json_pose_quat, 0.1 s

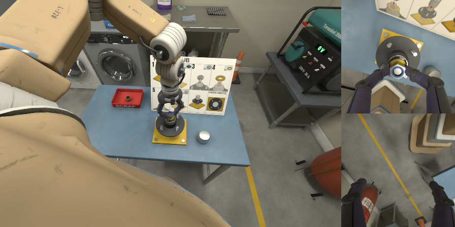R 298 -434 335, 0 0 -100, 0 100 0, 126, tips 0 -74 146, 0 74 147. L 350 242 158, 0 0 -100, 79 -62 0, 22, tips 0 19 145, 0 -20 146. Base. Head 36 54. Camera 75 42 630, 48 34 -81, 58 -81 0
{"right": {"position": [0.298, -0.434, 0.335], "rotation": [0.001, 0.000, -1.000, -0.001], "gripper": 0.126, "thumb": [0.000, -0.074, 0.146], "index": [0.000, 0.074, 0.147]}, "left": {"position": [0.350, 0.242, 0.158], "rotation": [0.001, -0.899, -0.439, 0.001], "gripper": 0.022, "thumb": [0.000, 0.019, 0.145], "index": [0.000, -0.020, 0.146]}, "base": [0.000, 0.000, 0.000], "head": [0.622, 0.943]}

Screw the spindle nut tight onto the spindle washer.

{"left": {"position": [0.349, 0.242, 0.159], "rotation": [0.001, -0.979, -0.204, 0.001], "gripper": 0.008, "thumb": [0.000, -0.017, 0.122], "index": [0.000, 0.032, 0.107]}}
